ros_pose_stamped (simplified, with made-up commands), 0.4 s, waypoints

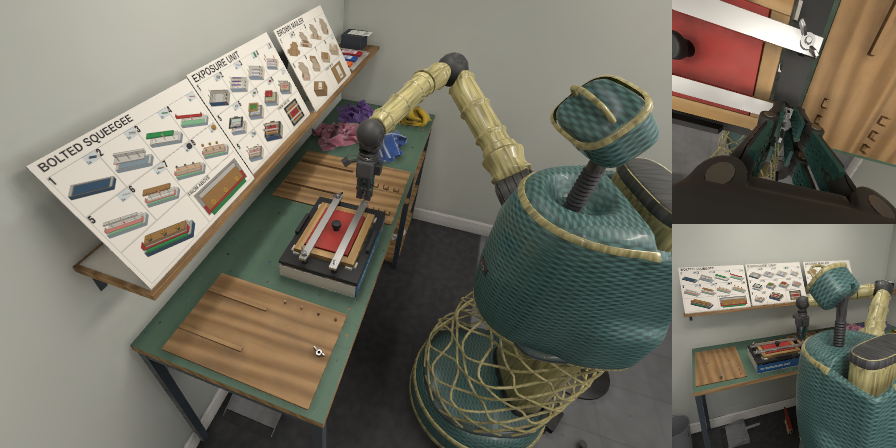R 567 -266 165, 0 0 -100, -27 -96 0, 12. Camera 602 747 937, 5 -74 -68, -100 -8 2
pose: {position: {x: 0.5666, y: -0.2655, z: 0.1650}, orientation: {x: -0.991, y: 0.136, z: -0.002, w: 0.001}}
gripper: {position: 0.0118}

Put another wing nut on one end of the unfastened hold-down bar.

pose: {position: {x: 0.5652, y: -0.2652, z: 0.1523}, orientation: {x: -0.991, y: 0.136, z: 0.003, w: 0.003}}
gripper: {position: 0.0000}
